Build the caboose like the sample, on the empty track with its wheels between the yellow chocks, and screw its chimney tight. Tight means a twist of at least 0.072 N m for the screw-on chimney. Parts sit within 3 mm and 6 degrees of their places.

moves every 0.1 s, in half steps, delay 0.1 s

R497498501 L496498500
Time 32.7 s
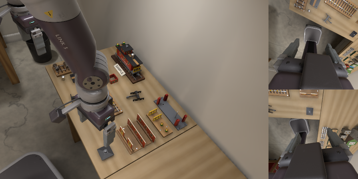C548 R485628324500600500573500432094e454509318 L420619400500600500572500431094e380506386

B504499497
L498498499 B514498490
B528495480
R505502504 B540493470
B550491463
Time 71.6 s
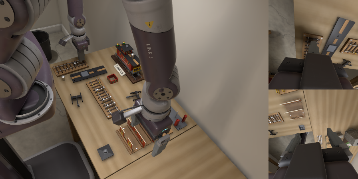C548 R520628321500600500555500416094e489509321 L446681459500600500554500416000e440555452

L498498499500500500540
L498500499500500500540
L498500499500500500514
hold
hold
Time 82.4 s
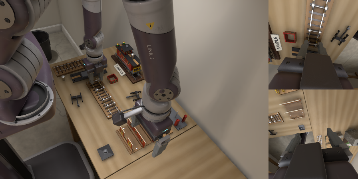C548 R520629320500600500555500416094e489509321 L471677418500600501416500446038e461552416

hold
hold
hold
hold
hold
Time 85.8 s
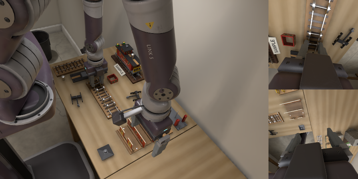C548 R520628321500600500555500416094e489509321 L472682419500600500416500446039e462556417

hold
L496498500
hold
L497488501
L496478500
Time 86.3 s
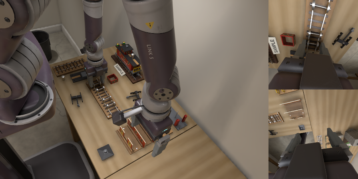C548 R520628321500600500555500416094e489509321 L471682419500600500416500446050e462556417

L484470488501504498500
L467468472500508500511
L445478453500514500500
L427494438500520500500
L422510435500520500500
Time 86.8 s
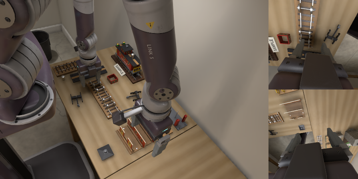C548 R520629321500600500555500416094e489509321 L464675411501600500412501453061e455549411

L426520440499518502500
L447526458499514502500
L469528477499508502500
L484520491
hold
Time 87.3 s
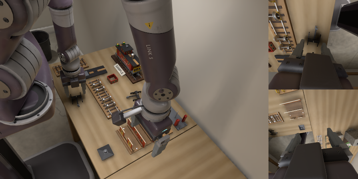C548 R520628321500600500555500416094e490509321 L450681399500600501407500465061e441555399

hold
hold
hold
L498518499501502498500
L500536500499502497500
L498538499
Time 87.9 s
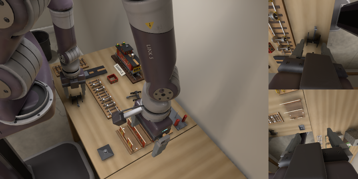C548 R520628321500600500555500416094e490509321 L451683399500600500406500465061e441557399

L498526499
L498512499
L497504501
hold
hold
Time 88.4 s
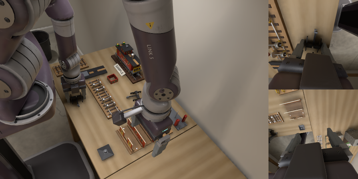C548 R520628321500600500555500416094e490509321 L451689399501600500406500465061e441563399

hold
L500498500500500500460
L498498499500500500460
L497498501500500500460
L497498501500500500490
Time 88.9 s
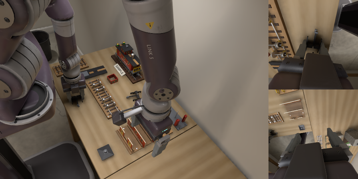C548 R520628321500600500555500416094e490509321 L451689399501600500406500465047e441563399

L497498501500500500490
L497500501500500500490
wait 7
L500500500
hold
hold
hold
L502476501
L510452498500498500500
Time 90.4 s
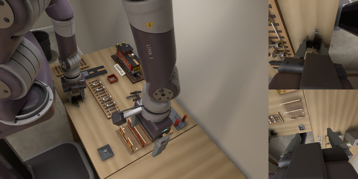C548 R520628321500600500555500416094e490509321 L451689399500600500406500465047e441563399

L528440496500494500500
L550440492500492500500
L569456488500490500500
L579478486499488502500
L567492489500488500500
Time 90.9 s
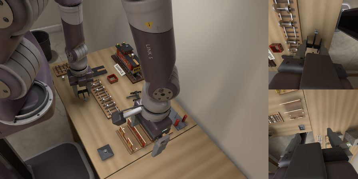C548 R520628321500600500555500416094e490509321 L461676397501600500408501460047e451550398

L547498493500492500500
L543496493499494497500
L536496494501494498500
L538496493501494498500
L537500497501494498500
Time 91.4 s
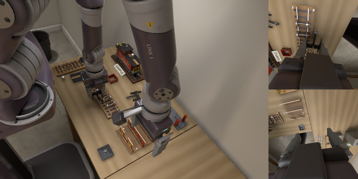C548 R520628321500600500555500416094e489509321 L475675395500600500412500453047e465549395

L535502496500494500500
L533500495498494499500
L531498495498496499500
L529502494497496501500
L524510496498496499500
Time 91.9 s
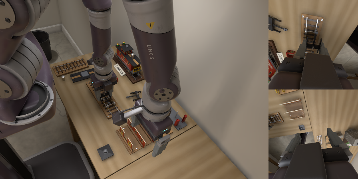C548 R520628321500600500555500416094e489509321 L484676394500600501414501448047e469551394

L519514498
L510508498
L503500499500498500500
L497498501
hold
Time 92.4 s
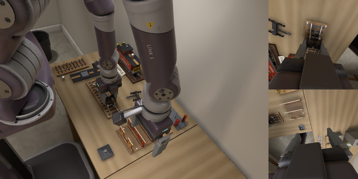C548 R520628321500600500555500416094e489509321 L488678393500600500416500446047e470554394

hold
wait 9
L496502498
L496506498
L496508498
L497506501498502499500
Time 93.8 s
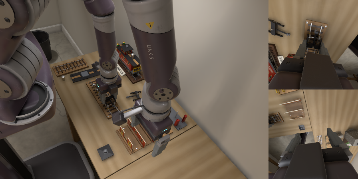C548 R520628321500600500555500416094e489509321 L488679392500600500416500446047e470555394

L497508501
L497508501
L498508499
L498508499
L497508501
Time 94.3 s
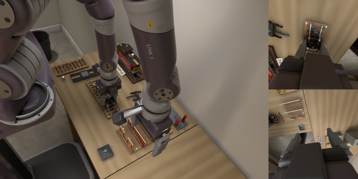C548 R520628321500600500555500416094e489509321 L488682392500600499415500447047e471557394

L497506501
hold
hold
hold
hold
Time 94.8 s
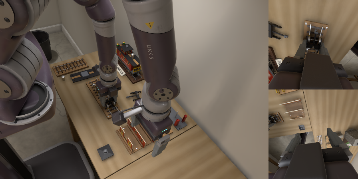C548 R520628321500600500555500416094e489509321 L488683392500600499415500447047e471558394

L497500501500500500511
hold
hold
hold
L497496501
L497488501
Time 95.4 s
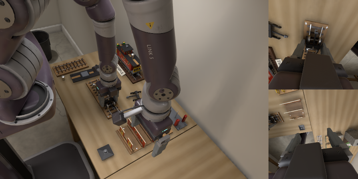C548 R520628321500600500555500416094e489509321 L488683392500600500415500447058e471559394

L498478499
L498468499
R497502507500500500467 L493460506
R498514532500502500500 L480454519
R498526561500506500500 L464456536
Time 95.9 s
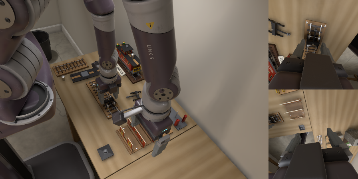C548 R520629321500600500555500416094e490509322 L488677393501600500415500447058e470553394

R497536582500508500500 L445464558
R497540593501508498500 L436472572
R497538587501506498500 L437478566
R498532576501506498500 L442480555
R498534576501506498500 L442480555
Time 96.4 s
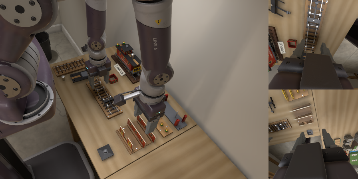C548 R520638341500600499550499413061e496516335 L475668407501600500415501447058e467542406

R497540587503508499500 L435478565
R497544598502508501500 L429476573
R497544602500508500500 L427474577
R500544601501508498500 L427474577
R500546601503508499500 L425474576
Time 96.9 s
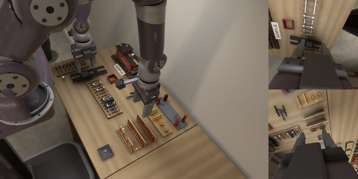C548 R520649364500600499543499410061e499527353 L457662424501600499415500447058e460536426

R498546600503508499500 L427474577
R499546598503508499500 L428476575
R498546600503508499500 L428476575
R501544599503510499500 L428474575
R499550592503508499500 L431474574
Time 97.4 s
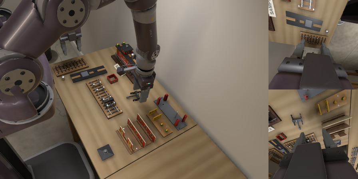C548 R520662391500600499536499407061e498543371 L438656445501600499415500447058e441529449

R500558577503506499500 L435476569
R499560555503504499500 L445480558
R500552529 L461484542
R502536510 L477490527
R502514501 L491494511
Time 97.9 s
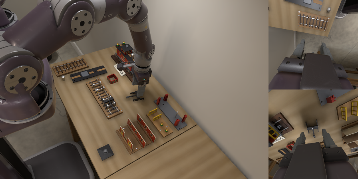C548 R519677409500600499531499405061e495561381 L422650461501600499415500447058e421524459

R501502498
hold
hold
hold
hold
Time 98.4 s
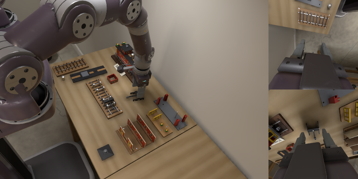C548 R519679409500600500532500405061e496563381 L421650463500600500415500447058e419523460

hold
R499496497 L503498495
R500496496
hold
hold
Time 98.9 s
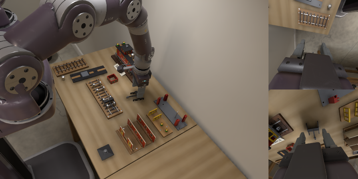C548 R520679409500600500532500405061e496563381 L421650462500600500415500447058e420523459

hold
R501522498500502500500
R503546499
R503548497
R502536496
R499520497
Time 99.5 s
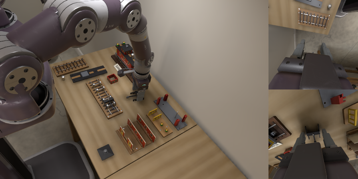C548 R520686409500600499531499405061e496570381 L421650462500600500415500447058e420523459

hold
hold
R499498497500500500460
R499498497500500500460
R499500497502500501460
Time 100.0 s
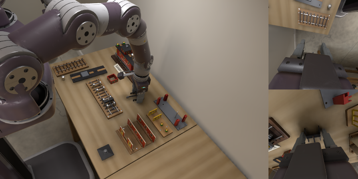C548 R520689409500600500531500405049e496573381 L421650462500600500415500447058e420523459

R499498497502500501490
R499500497500500500490
R499500497500500500490
hold
hold
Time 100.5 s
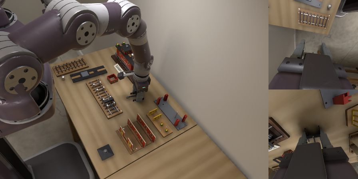C548 R520689409500600500531500405046e496573381 L421650462500600500415500447058e420523459

hold
hold
R499472497
R498442499500502500500
R493414501500506500500
R487402500500512500500
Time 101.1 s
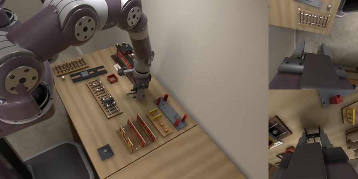C548 R520681409500600500530500404046e496567381 L421650462500600500415500447058e420523459

R481394502500516500500
R475398502499518502500
R465404504499528502500
R451420506499540502500
R429464507500556500500
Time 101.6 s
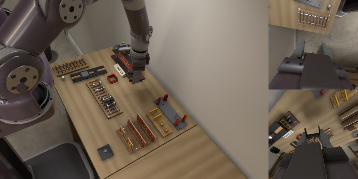C548 R513655410500600500510500401046e490543379 L421650462500600500415500447058e420523459

R412506510500568500500
R409538511500572500500
R414552509500568500500
R415560507500568500500
R417560508502566501500
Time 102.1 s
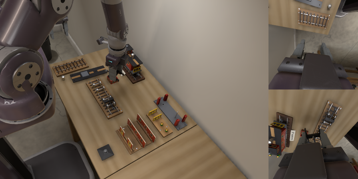C548 R491662413501600499452500413046e478541385 L421650463500600500415500447058e420523459

R422558506502562501500
R431554506502554501500
R452544504502538501500
R471534500502520501500
R487518499502508501500
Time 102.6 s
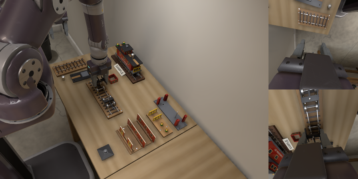C548 R474676415500600499417500444046e468552393 L421650462500600500415500447058e420523459

hold
hold
hold
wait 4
R499500497
R498504499499500497500
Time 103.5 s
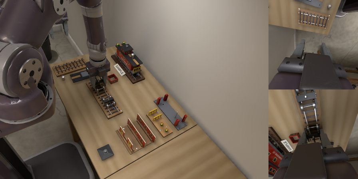C548 R473678415500600500416500445046e467555394 L421650462500600500415500447058e420523459

R496506498
R496506498
R498506499
R501508498
R501508498
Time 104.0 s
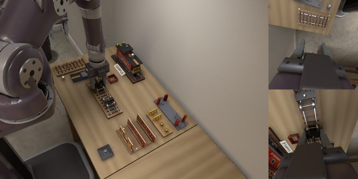C548 R472680415501600499416500445046e466557394 L421650462500600500415500447058e420523459

R499508497
R499508497
R499508497
R499506497
hold
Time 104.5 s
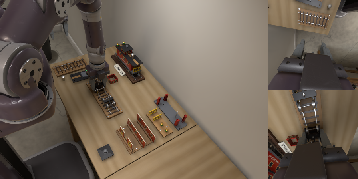C548 R473683415501600499416500445046e467559395 L421650462500600500415500447058e420523459

hold
hold
R499500497500500500511
hold
hold
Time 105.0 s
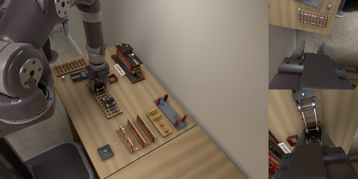C548 R472683415501600499416500445057e467560395 L421650462500600500415500447058e420523459

R501498498
R501492498
R499484497
R499476497
R499468497
R511462494
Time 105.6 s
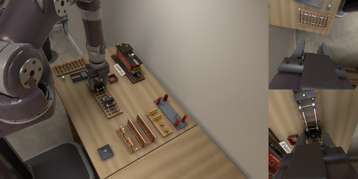C548 R473680415501600500416500445057e466557394 L421650462500600500415500447058e420523459

R534460489
R560466479500500500513
R584480470
R600488465
R605492463500500500500
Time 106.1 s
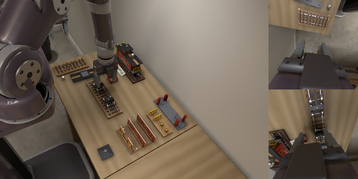C548 R484672412501600500416501445070e475550389 L421650462500600500415500447058e420523459

R603492464
R602490465
R602490465
R603494464
R605496463
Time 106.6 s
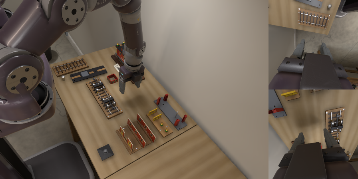C548 R512670403500600500416500445070e493550379 L421650462500600500415500447058e420523459

R604498464
R604500464
R604500464
R602500465
R596502467
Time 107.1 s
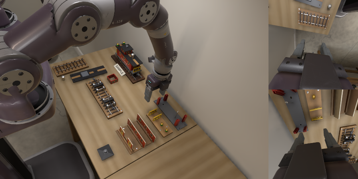C548 R540669394500600500416500445070e506557368 L421650462500600500415500447058e420523459

R576508473
R550514481501500498500
R527514490
R509508495
hold
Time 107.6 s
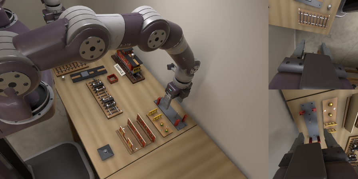C548 R558672388500600500416500445070e513569362 L421650462500600500415500447058e420523459

hold
R498498499500500500500
hold
hold
R503522499
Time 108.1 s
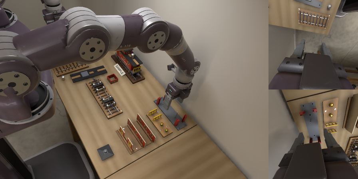C548 R558672388500600500416500445070e513569362 L421650462500600500415500447058e420523459

R503546499
R501562498
R501562498
R499552497
R496538498
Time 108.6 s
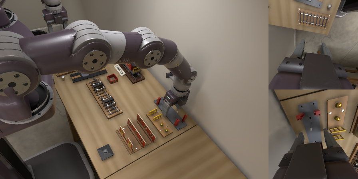C548 R559685389500600499416500445070e513583361 L421650462500600500415500447058e420523459

R498518499
hold
hold
R498498499502500501460
R498498499502500501460
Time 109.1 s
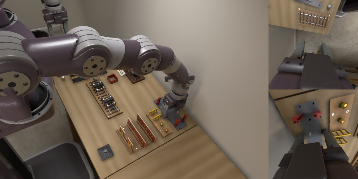C548 R559689389500600500416500445070e512589361 L421650462500600500415500447058e420523459

R499498497500500500460
R499498497500500500490
R499498497500500500490
R499498497500500500490
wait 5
R496498498
hold
hold
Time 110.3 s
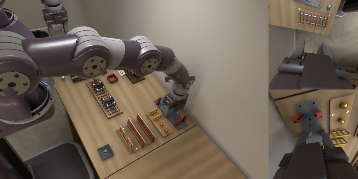C548 R559689389500600500416500445055e512589361 L421650462500600500415500447058e420523459

R496470498
R496440500
R479418508
R454414514
R431422521
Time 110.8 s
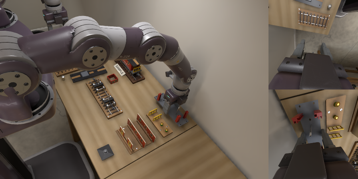C548 R557680389500600501416501445055e513576362 L421650462500600500415500447058e420523459

R418436526
R410444529
R410444529
R410446527e456428528 Le500500500
R410446529
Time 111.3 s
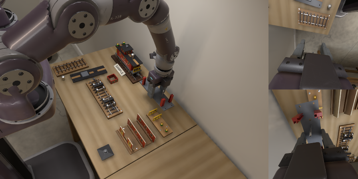C548 R536663396501600500416501445055e503551369 L421650462500600500415500447058e420523459

R407448530
R405454529
R403470530
R400484531500500500500
R400496531
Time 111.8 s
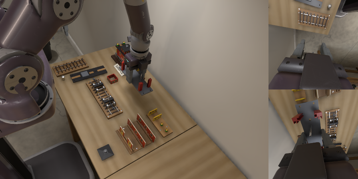C548 R511652404501600500416501445055e488535376 L421650462500600500415500447058e420523459

R403506530
R426538521
R455570512
R479588503
R492586498
